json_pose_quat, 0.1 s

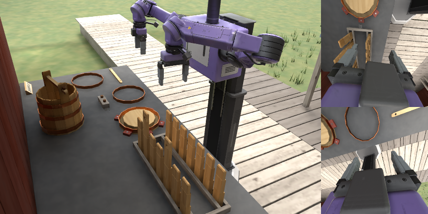R 332 -249 1053, 0 0 -100, -16 -99 0, 94. L 409 224 1087, -1 0 -100, -99 16 1, 94. Base. Camera 962 1106 1595, -42 -74 -52, -88 48 1
{"right": {"position": [0.332, -0.249, 1.053], "rotation": [0.000, 0.997, -0.078, 0.001], "gripper": 0.094}, "left": {"position": [0.409, 0.224, 1.087], "rotation": [0.001, 0.650, -0.760, -0.003], "gripper": 0.094}, "base": [0.000, 0.000, 0.000]}

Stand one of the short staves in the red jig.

{"right": {"position": [0.330, -0.249, 1.053], "rotation": [0.000, 0.997, -0.078, 0.002]}, "left": {"position": [0.407, 0.225, 1.088], "rotation": [0.001, 0.650, -0.760, -0.002]}, "base": [0.044, 0.001, 0.068]}
